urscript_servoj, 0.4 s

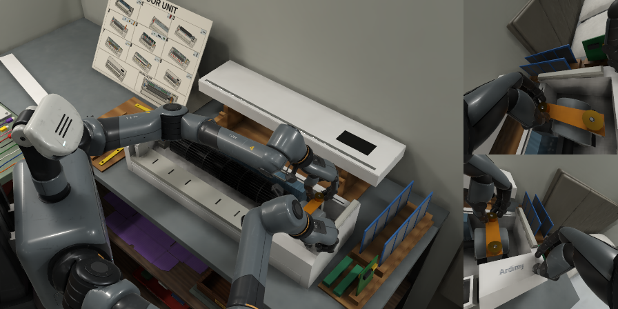R joints 64 70 -60 119 54 -73 83, 614 -163 146, 3 17 -99, 97 -23 0, 4, tips 17 32 124, 25 61 125, 6 44 75, -13 40 67. L joints 73 30 -58 82 49 -73 47, 699 -19 143, 2 1 -100, -96 28 -2, 21, tips 16 -25 124, 25 -64 125, 6 -62 125, -13 -41 67. Torso joints 554. Base. Camera 173 -793 1165, 24 68 -69, 94 -33 0
servoj([1.1126, 1.2302, -1.0467, 2.0738, 0.9485, -1.2717, 1.4546]) # right
rq_move(244) # right
set_thumb([0.017, 0.032, 0.124]) # right
set_index([0.025, 0.061, 0.125]) # right
set_middle([0.006, 0.044, 0.075]) # right
set_ring([-0.013, 0.040, 0.067]) # right
servoj([1.2801, 0.5261, -1.0098, 1.4245, 0.8516, -1.2788, 0.8222]) # left
rq_move(198) # left
set_thumb([0.016, -0.025, 0.124]) # left
set_index([0.025, -0.064, 0.125]) # left
set_middle([0.006, -0.062, 0.125]) # left
set_ring([-0.013, -0.041, 0.067]) # left
set_torso([0.554])
set_base([0.000, 0.000, 0.0000])

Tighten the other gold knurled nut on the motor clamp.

servoj([1.1047, 1.2243, -1.0557, 2.0697, 0.9360, -1.2645, 1.4595]) # right
rq_move(242) # right
set_thumb([0.018, 0.031, 0.123]) # right
set_index([0.025, 0.062, 0.125]) # right
servoj([1.2821, 0.5222, -1.0109, 1.4147, 0.8535, -1.2758, 0.8183]) # left
rq_move(249) # left
set_thumb([0.020, -0.058, 0.112]) # left
set_index([0.024, -0.048, 0.119]) # left
set_middle([0.006, -0.045, 0.118]) # left
set_ring([-0.013, -0.041, 0.064]) # left
set_base([0.000, 0.000, -0.0004])
